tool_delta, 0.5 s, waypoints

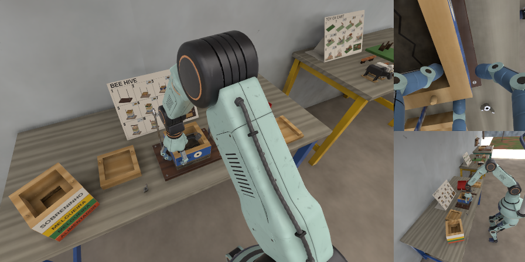R -83 676 472, 0 100 0, -34 0 -94, 47, tips 0 -32 147, 27 16 146, -27 15 146. Base. Camera 1521, 0 74 68, 100 0 0

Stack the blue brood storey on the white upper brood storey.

R500500500500500500480t500511500i491495501m508496501 B500500500
